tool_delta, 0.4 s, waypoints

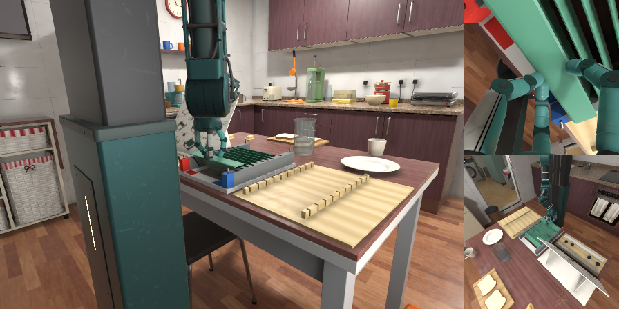R -81 235 850, 1 100 4, 95 0 -32, 22, tips 0 -7 152, 38 22 152, -7 4 152. Base. Camera 322, -1 26 97, 100 2 0

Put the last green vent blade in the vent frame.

R500502506501499500484t500523484i467480486m527484478 B500500500
